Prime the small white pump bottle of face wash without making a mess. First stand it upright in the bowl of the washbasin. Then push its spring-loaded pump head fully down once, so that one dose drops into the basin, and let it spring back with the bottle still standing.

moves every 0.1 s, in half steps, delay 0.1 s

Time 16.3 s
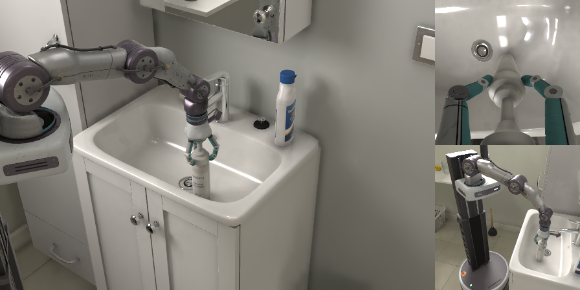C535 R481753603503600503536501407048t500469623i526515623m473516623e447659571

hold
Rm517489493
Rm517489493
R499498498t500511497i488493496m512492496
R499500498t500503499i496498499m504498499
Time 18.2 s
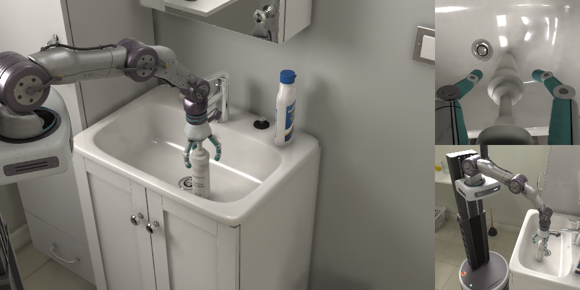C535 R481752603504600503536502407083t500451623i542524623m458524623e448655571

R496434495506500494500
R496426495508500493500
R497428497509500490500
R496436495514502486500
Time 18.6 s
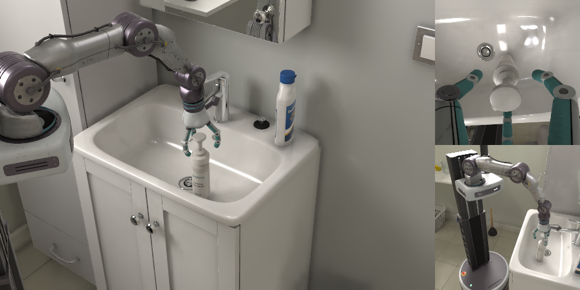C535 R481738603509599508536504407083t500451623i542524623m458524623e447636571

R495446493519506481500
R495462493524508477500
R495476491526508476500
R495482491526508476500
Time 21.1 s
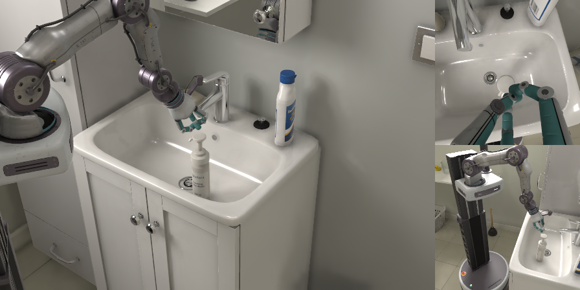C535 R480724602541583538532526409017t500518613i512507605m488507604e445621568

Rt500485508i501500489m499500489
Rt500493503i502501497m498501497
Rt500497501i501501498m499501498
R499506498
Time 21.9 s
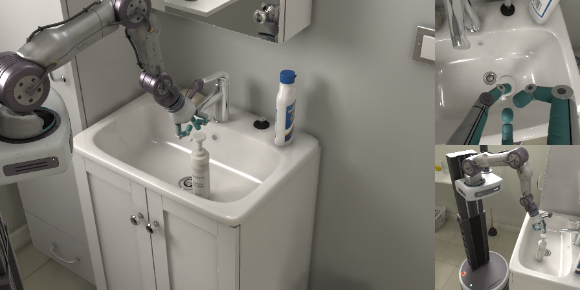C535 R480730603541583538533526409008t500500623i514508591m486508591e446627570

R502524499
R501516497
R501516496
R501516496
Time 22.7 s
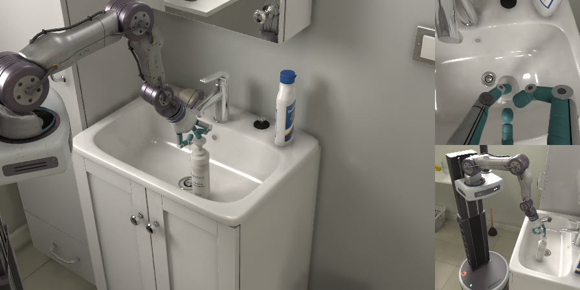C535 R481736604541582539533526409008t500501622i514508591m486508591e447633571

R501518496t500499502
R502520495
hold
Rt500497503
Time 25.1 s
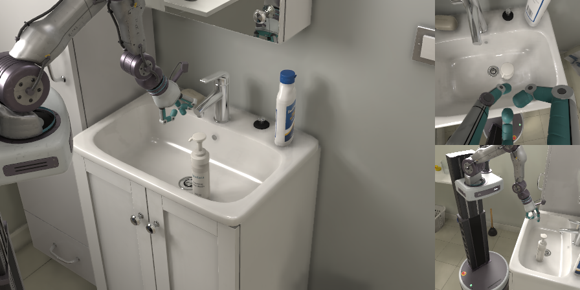C535 R471710595541583538533526409008t500500623i514508591m486508591e439606564

hold
hold
hold
Rt500490503i503502509m498501509
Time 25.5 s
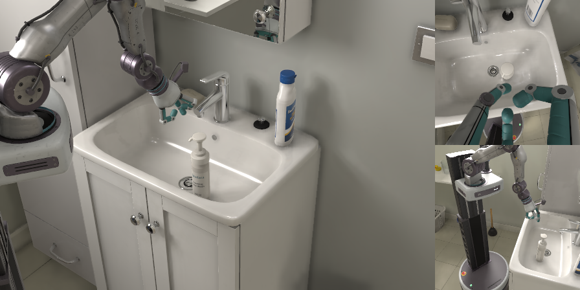C535 R471711595541583538533526409008t500500623i514508591m486508591e439606564

Rt500468507i515509525m486508526
R501498496t500448504i534520532m466519532
Rt500444497i541524523m459524523
Rt500459493i531518509m469518509
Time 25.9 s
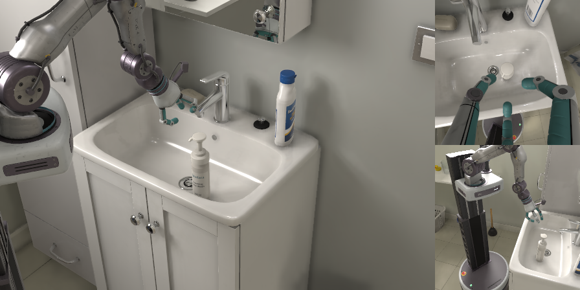C535 R472710595541583538533526409063t500462630i534519621m467519621e439606564

Ri518510500m482511500
Ri507504498
Ri503502499m496502499
hold
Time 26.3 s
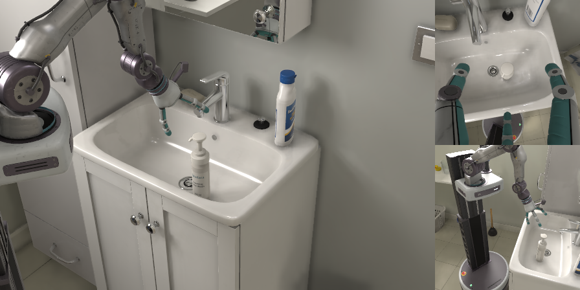C535 R472710595541583538533526409119t500432623i559534623m441534624e439606564

hold
hold
hold
hold
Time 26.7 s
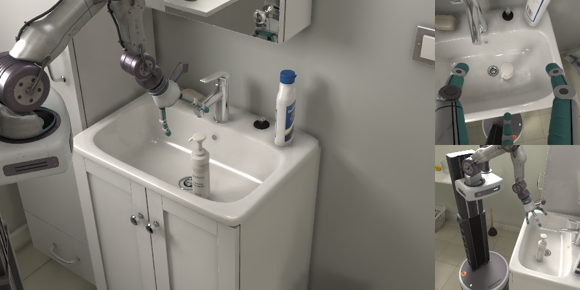C535 R471710595541583538533526409119t500431623i559534623m440534623e439606564

hold
hold
hold
hold
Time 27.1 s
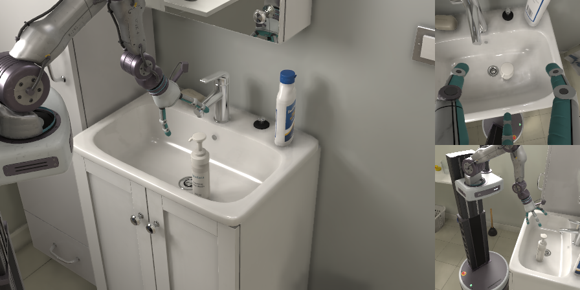C535 R471710595541583538533526409119t500431623i559534623m440534623e439606564

hold
hold
hold
hold
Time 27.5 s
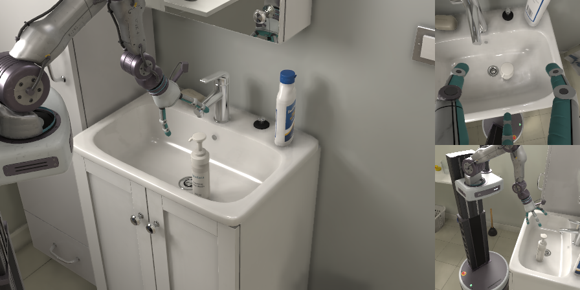C535 R471710595541583538533526409119t500431623i559534623m440534623e439606564

done
